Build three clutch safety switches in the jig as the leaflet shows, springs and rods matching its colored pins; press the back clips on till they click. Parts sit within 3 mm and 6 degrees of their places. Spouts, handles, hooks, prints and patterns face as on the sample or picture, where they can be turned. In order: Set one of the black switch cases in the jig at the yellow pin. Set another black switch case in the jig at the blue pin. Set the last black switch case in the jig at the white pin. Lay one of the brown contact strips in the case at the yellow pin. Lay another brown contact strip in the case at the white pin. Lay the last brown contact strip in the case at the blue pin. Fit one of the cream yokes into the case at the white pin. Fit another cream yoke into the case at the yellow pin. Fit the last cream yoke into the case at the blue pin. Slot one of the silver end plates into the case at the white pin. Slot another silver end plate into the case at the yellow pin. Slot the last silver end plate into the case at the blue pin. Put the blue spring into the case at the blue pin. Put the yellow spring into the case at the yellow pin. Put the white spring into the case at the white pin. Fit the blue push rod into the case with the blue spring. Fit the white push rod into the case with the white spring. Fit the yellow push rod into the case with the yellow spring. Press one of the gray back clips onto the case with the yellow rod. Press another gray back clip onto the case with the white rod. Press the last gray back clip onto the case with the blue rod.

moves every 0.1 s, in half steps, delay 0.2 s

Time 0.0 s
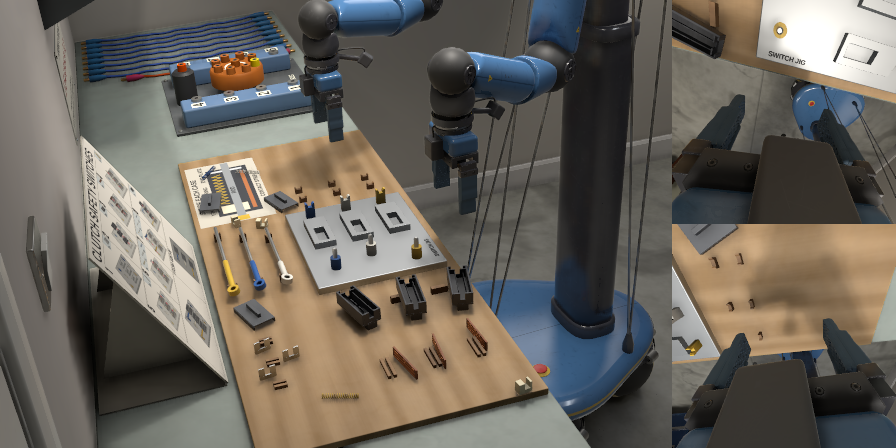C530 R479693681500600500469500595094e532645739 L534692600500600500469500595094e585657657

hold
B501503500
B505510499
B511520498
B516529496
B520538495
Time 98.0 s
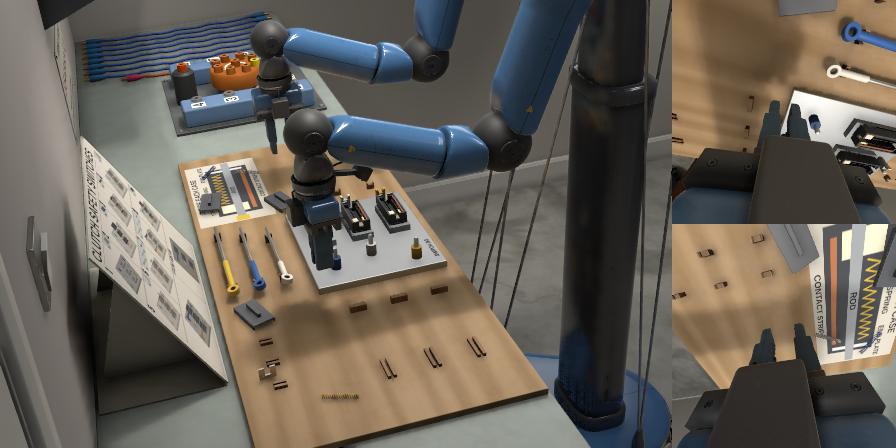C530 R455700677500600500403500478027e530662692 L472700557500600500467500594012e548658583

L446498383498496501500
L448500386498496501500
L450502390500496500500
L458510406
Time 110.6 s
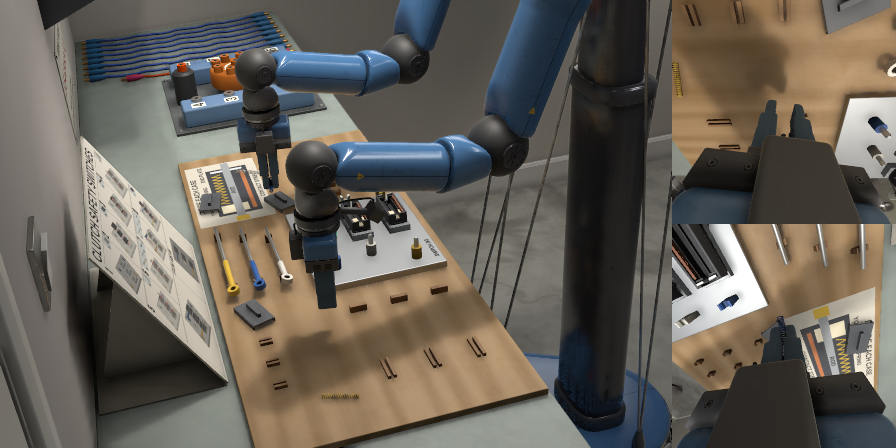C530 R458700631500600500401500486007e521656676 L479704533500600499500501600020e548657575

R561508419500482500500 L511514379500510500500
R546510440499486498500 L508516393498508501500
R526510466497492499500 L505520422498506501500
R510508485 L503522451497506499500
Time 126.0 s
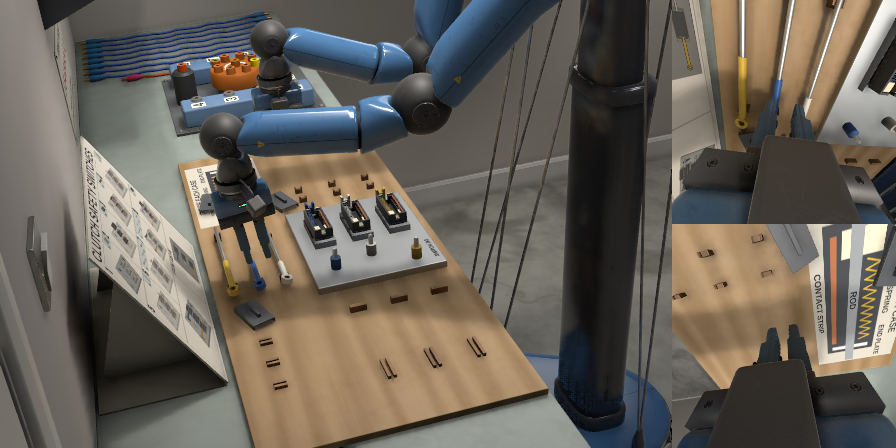C530 R455699677500600500402500478014e531662692 L446707587511599502596489525022e518640589

R500500500 L500500500500500500500
hold
hold
L499504498
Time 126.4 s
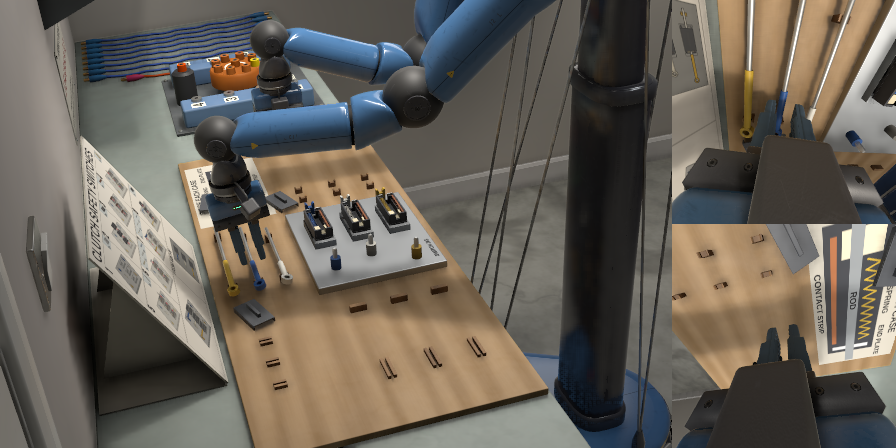C530 R455700677500600500402500478014e530662692 L445708587511599503596488525022e517639590

L499508498
L499512498
L500516500
L500518500
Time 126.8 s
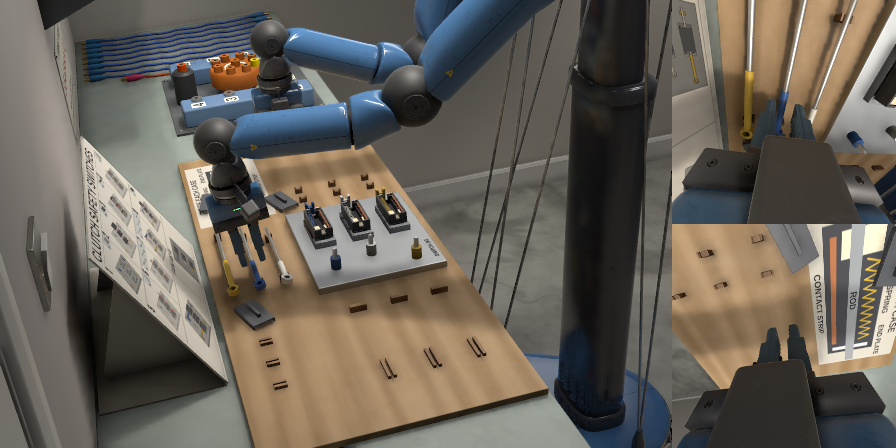C530 R455700677500600500402500478014e530662692 L445709587511599503596488525022e517639589

L500518500
L502514499
L503510501
hold
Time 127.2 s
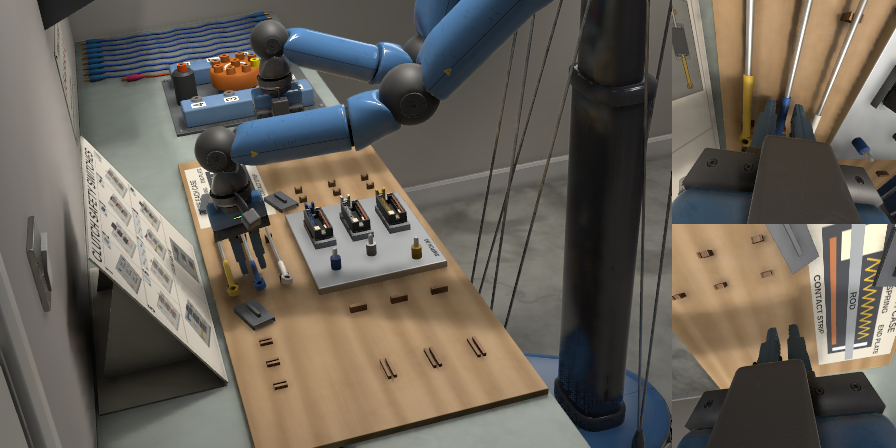C530 R455700677500600500402500478014e530662692 L445713587511599503596488525022e516638589

hold
L500500500500500500478
hold
hold
L500498500
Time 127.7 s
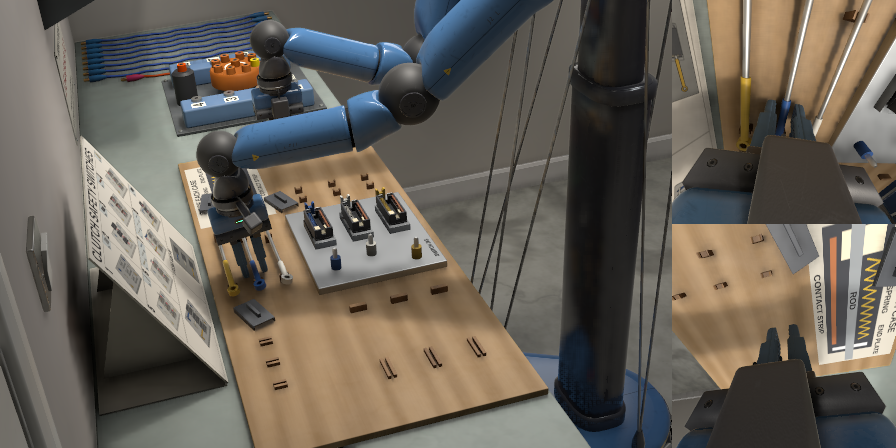C530 R455700677500600500402500478014e530662692 L445714587511599503596488525022e516638589

hold
hold
hold
hold
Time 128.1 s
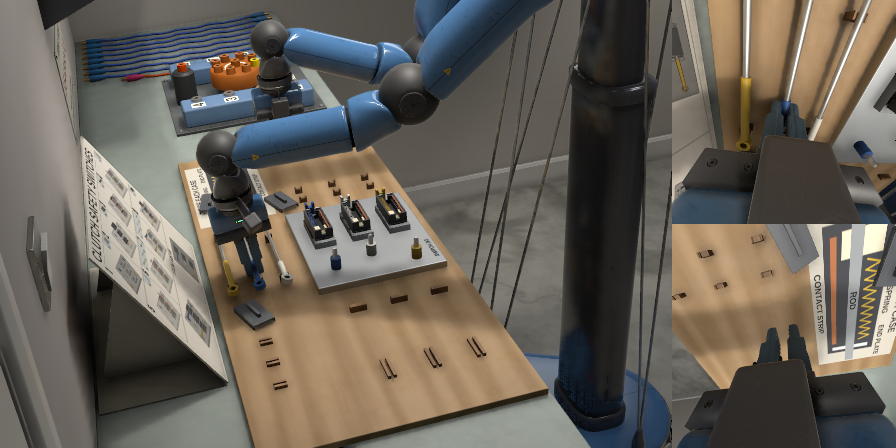C530 R455700677500600500402500478014e530662692 L445714587511599503596488525008e516638589

L500496500
L500494500
L502492499
L503484501
L509476504499500503500
L527472510499500505500
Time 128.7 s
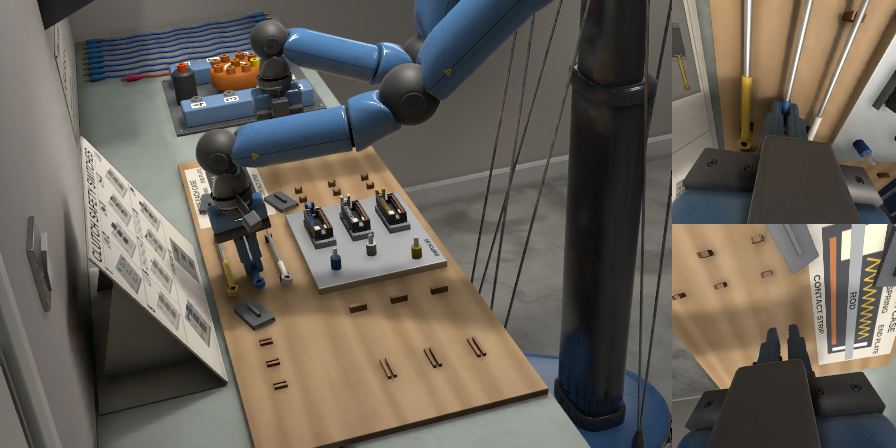C530 R455700677500600500402500478014e530662692 L445713587511599503596488525008e517639589

L549472515498500508500
L571472521496500509500
L585474526497500511500
L592478529497500514500
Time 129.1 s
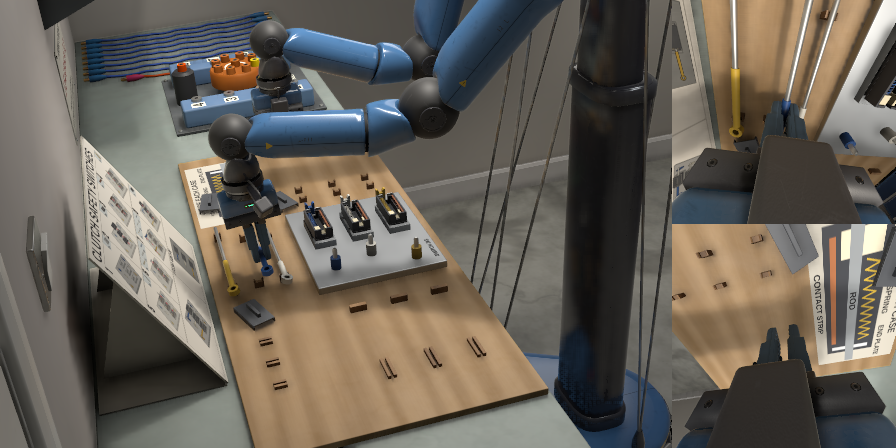C530 R455700677500600500402500478014e530662692 L452707590506600501597494525008e532651592

L592480529497498514500
L574488523496498509500
L551498516499500505500
L527506510
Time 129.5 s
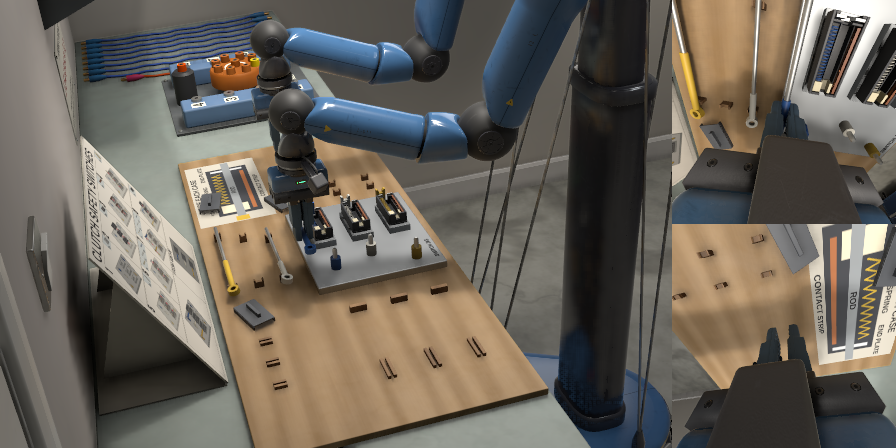C530 R455699677500600500402500478014e530662692 L473702596495600498596505526008e554661594

L509508504501500502500
hold
L500502500
hold
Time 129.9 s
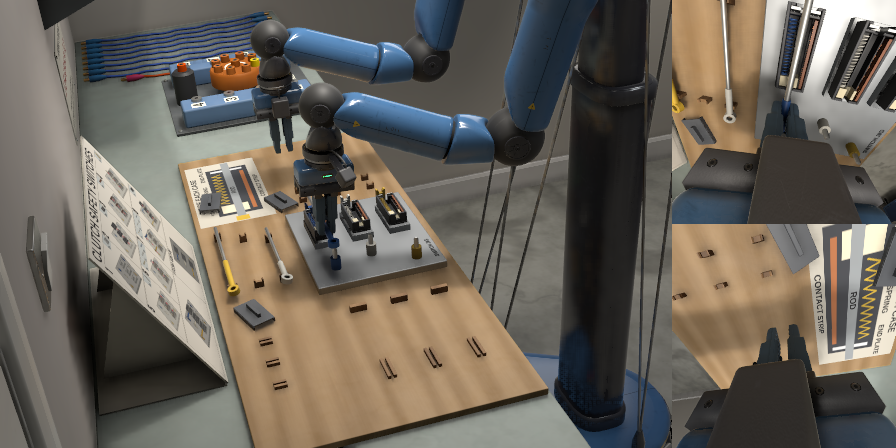C530 R455700677500600500402500478014e530662692 L477703597493600498596507526008e559662594

hold
hold
hold
L501502502498500501500
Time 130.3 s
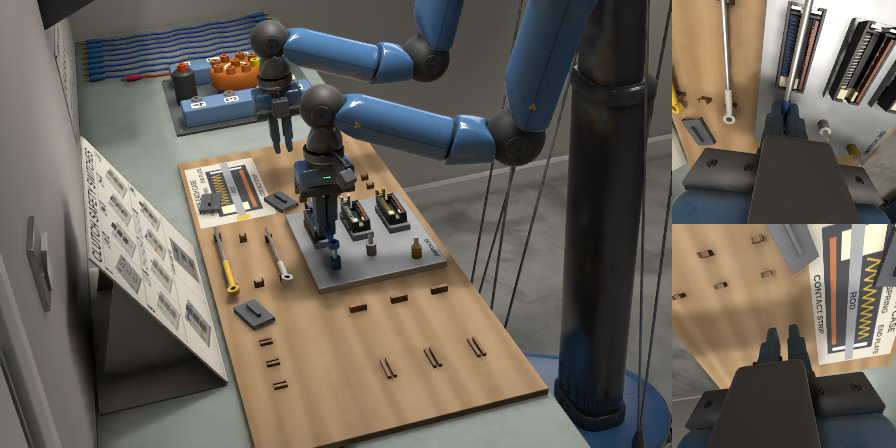C530 R455699677500600500402500478014e530662692 L477703597493600498596507526008e559662594

L501506502499500503500
L503508501
L502510499
L500510500
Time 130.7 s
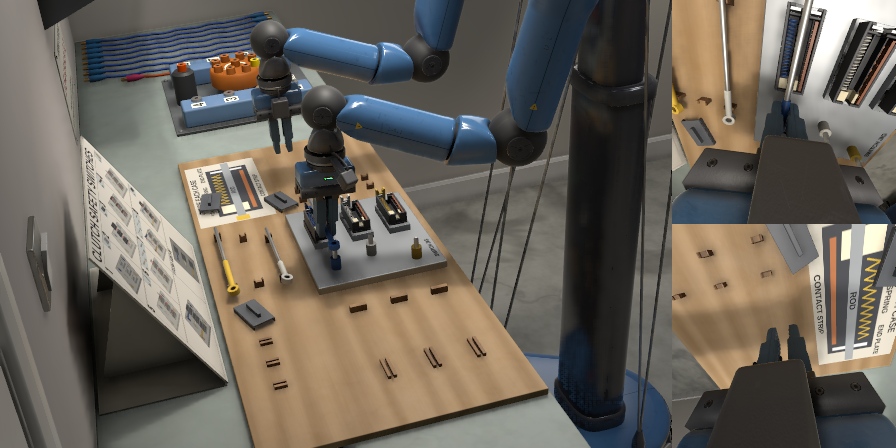C530 R455700677500600500402500478014e530662692 L477704597492600498596508526008e560662594

L500508500
L500510500
L500510500
L500508500
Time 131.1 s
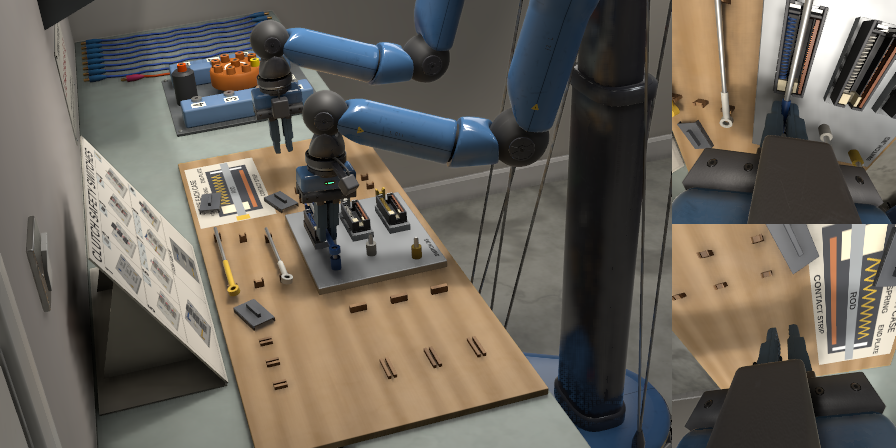C530 R455700677500600500402500478014e530662692 L477706597492600498596508526008e560662594

L500506500
L502506499
hold
L500500500
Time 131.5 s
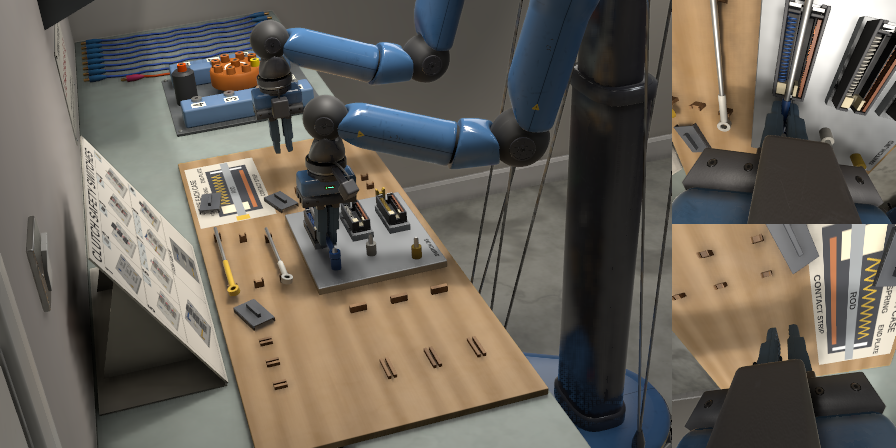C530 R455700677500600500402500478014e530662692 L477708597492600498596508526008e561662594

hold
hold
L500500500500500500510
L500500500500500500508
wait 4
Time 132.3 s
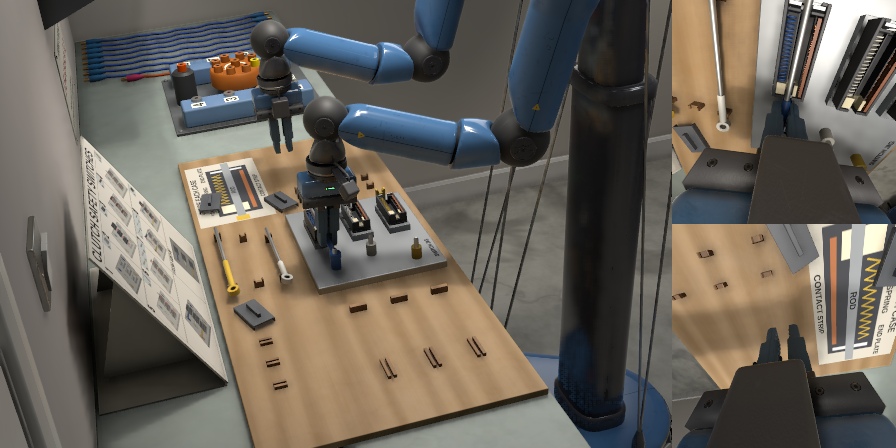C530 R455700677500600500402500478014e530662692 L477708597492600498596508526016e561662594

hold
L501498502
L501496502
L500492500
L500488500
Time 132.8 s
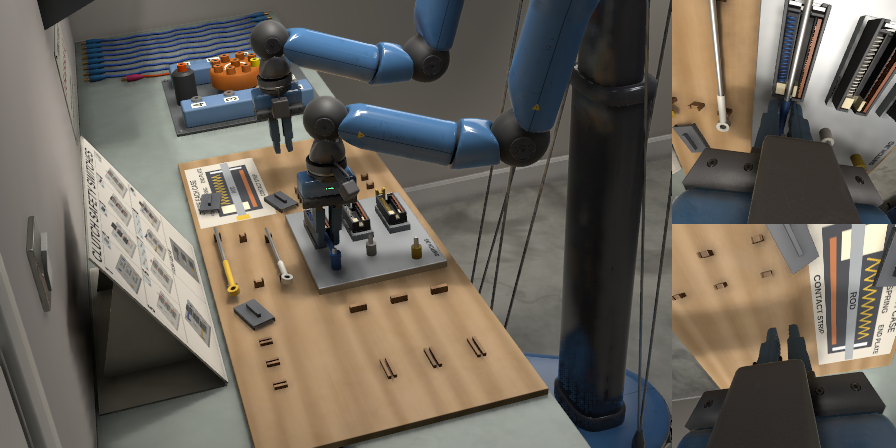C530 R455700677500600500402500478014e530662692 L477708597492600498596508526016e561662594

L500480500
L496474498500500500506
L486474492
L466480483499500503500
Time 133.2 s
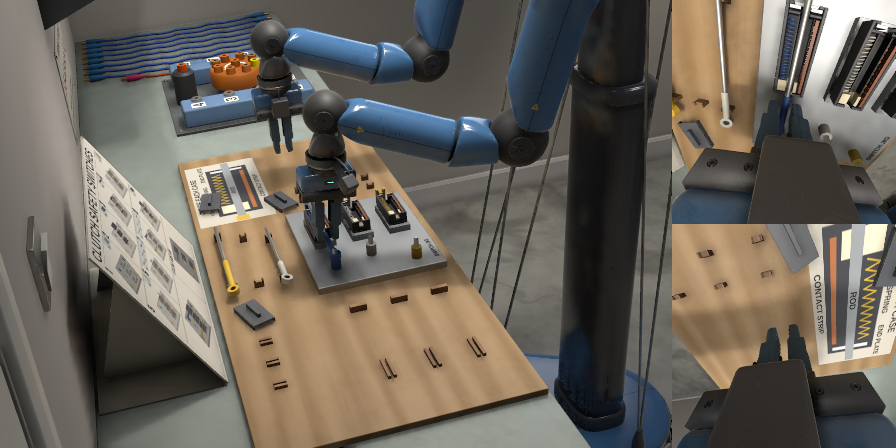C530 R455700677500600500402500478014e530662692 L477704597492600498596508526016e560662594

L443490471
L429502463499500503500
L428514462498500504500
L442520469498500504500
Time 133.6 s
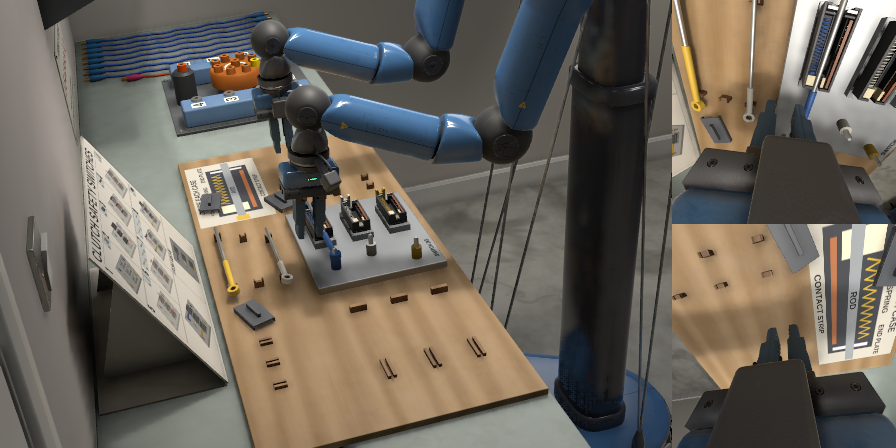C530 R455700677500600500402500478014e530662692 L464702590490599497596510526022e549659593

L465522481
L486520492499500503500
L497514499
L500508500
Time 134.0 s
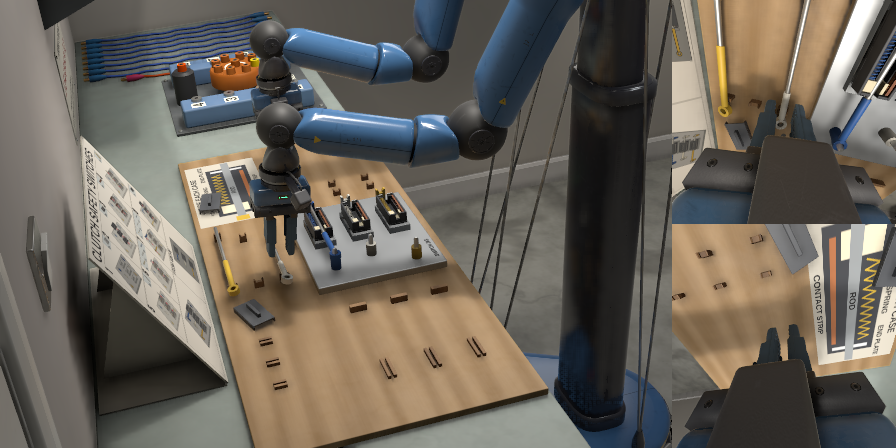C530 R455700677500600500402500478014e530662692 L457707587489599497596512526022e543657591

L500504500
hold
hold
hold
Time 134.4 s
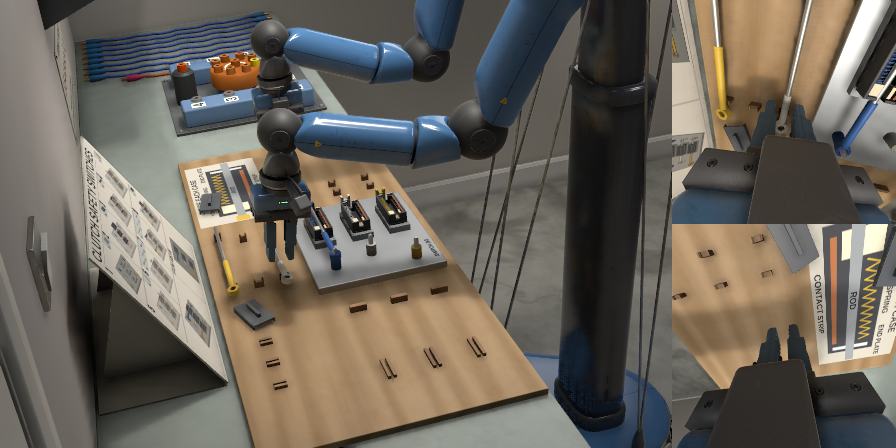C530 R455700677500600500402500478014e530662692 L457708587488599497596512526022e543657591

L503502501
L503506501
L503512501
L502518499
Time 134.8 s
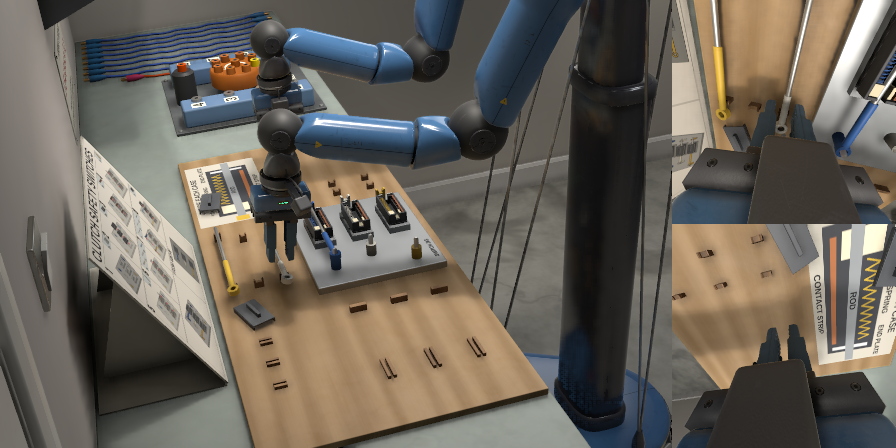C530 R455699677500600500402500478014e530662692 L457709587488599496596512526022e543657591

L500520500499500503500
L500520500
L500514500500500500500
L497508499500500500478
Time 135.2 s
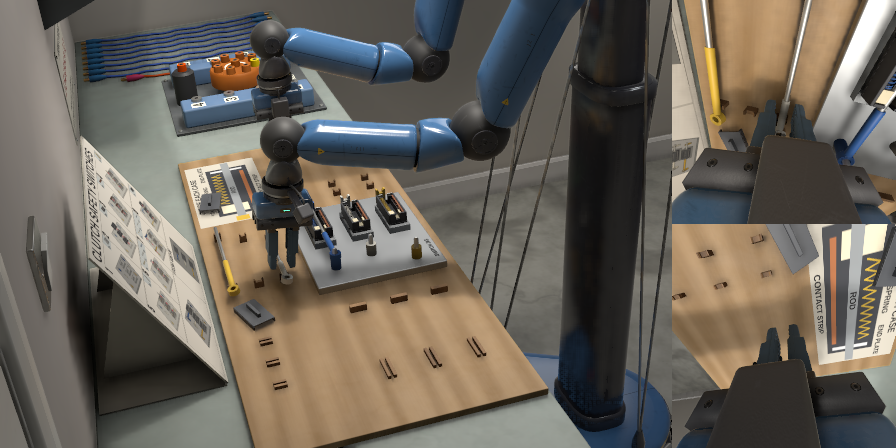C530 R455700677500600500402500478014e530662692 L457713587487599496596513526022e544657592

hold
hold
hold
hold
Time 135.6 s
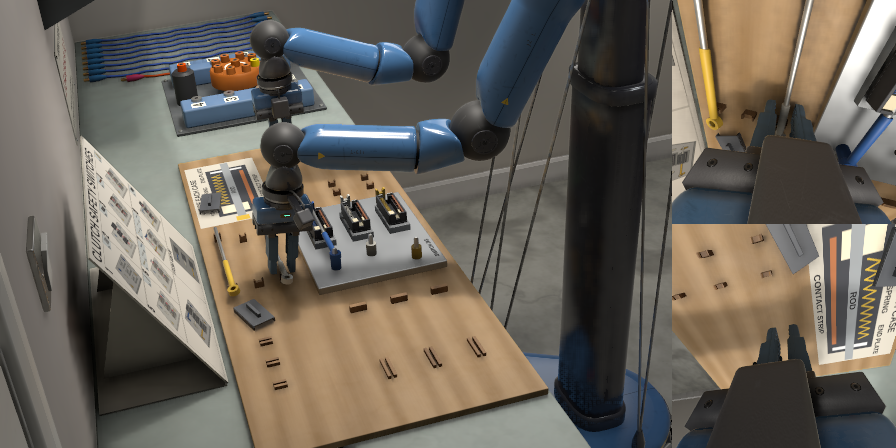C530 R455700677500600500402500478014e530662692 L457714587487599496596513526020e544657591

hold
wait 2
L500496500
L500490500
L502482499
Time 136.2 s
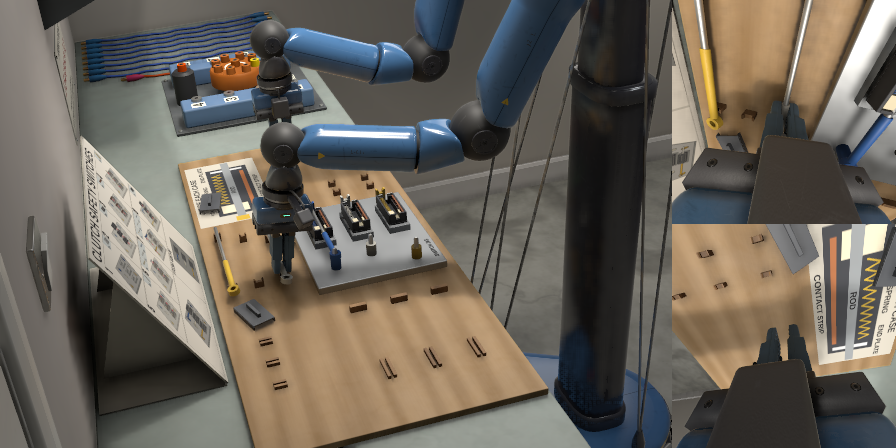C530 R455700677500600500402500478014e530662692 L457714587487599496596513526008e544657591

L503468501
L507454503
L520450509502500496500
L541456518502500492500
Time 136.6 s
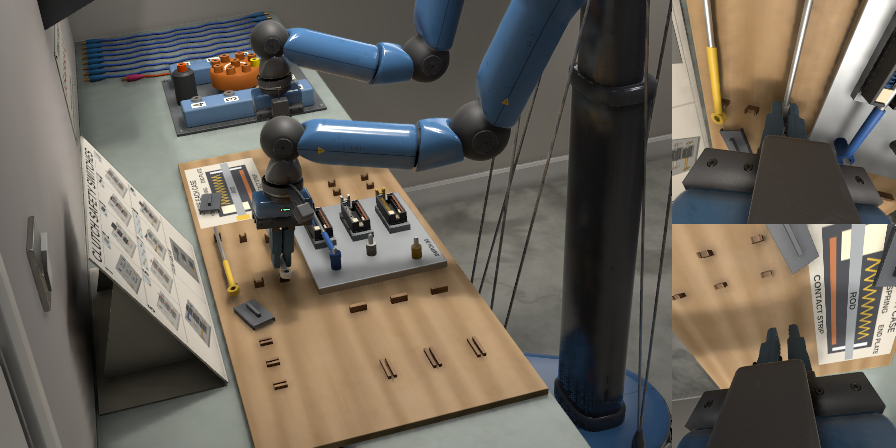C530 R455700677500600500402500478014e530662692 L457707587487599496596513526008e544657592

L570470531503500489500
L594486544503502486500
L609496549504502484500
L611502550506500483500
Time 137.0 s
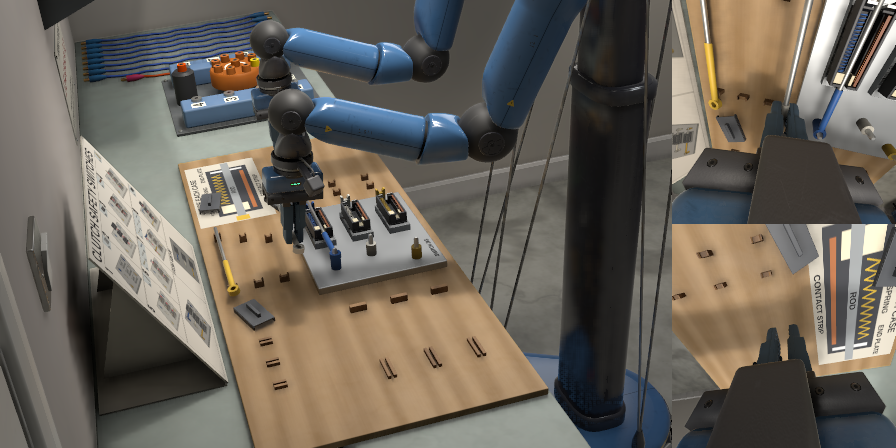C530 R455700677500600500402500478014e530662692 L471700593494600498596506526008e552660593

L595508541504500488500
L570512531503500493500
L542512519502500496500
L517510509502500496500
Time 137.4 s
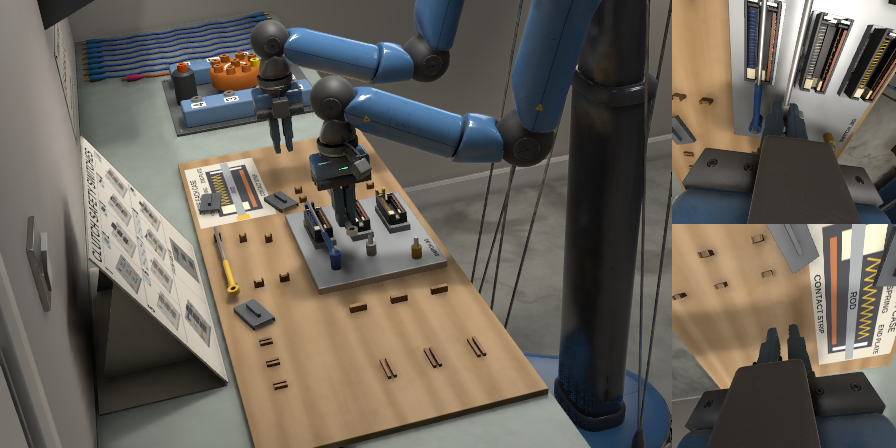C530 R455699677500600500402500478014e530662692 L490701601502600501597498525008e567664594

L504506502
hold
hold
hold
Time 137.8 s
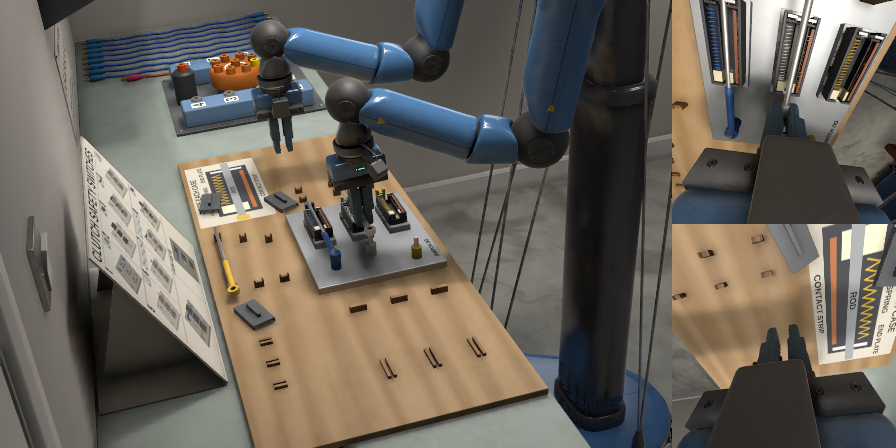C530 R455700677500600500402500478014e530662692 L494703603504600502597495525008e568664594

L503500501
L503502501499500498500
L500504500
L498506501
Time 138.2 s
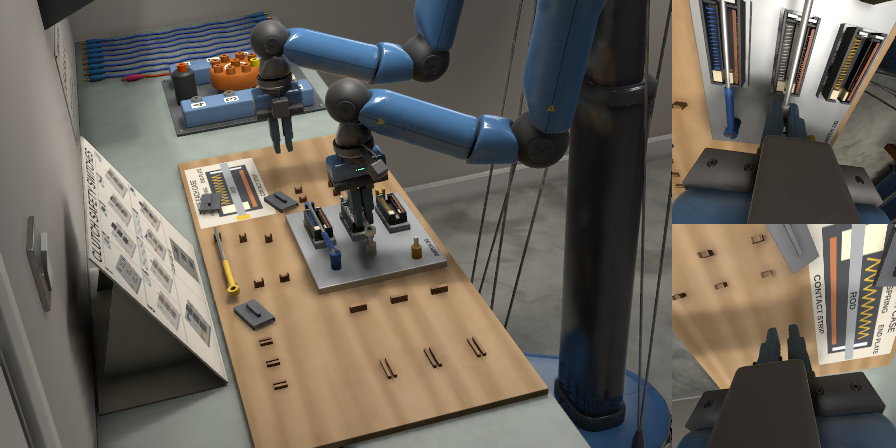C530 R455699677500600500402500478014e530662692 L494703603505600502597495525008e568664594

L500508500
L501508502
L503508501
L502510499
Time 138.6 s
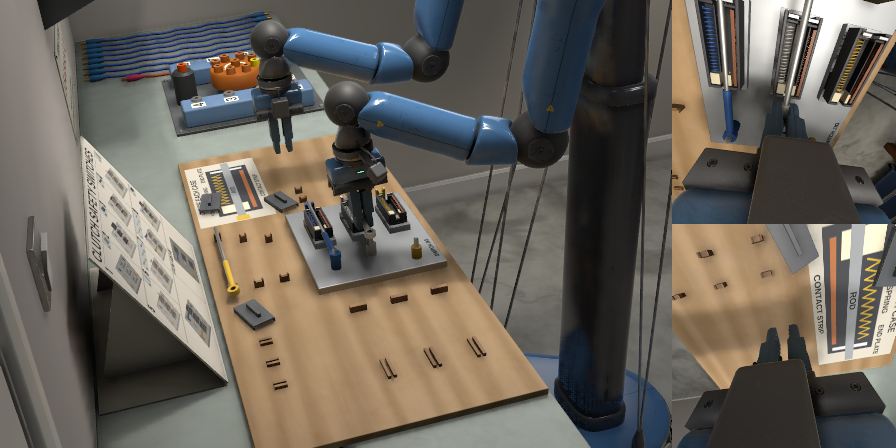C530 R455700677500600500402500478014e530662692 L494705604505600502597495525008e568664594

L500510500
L500510500
L500508500
L500506500
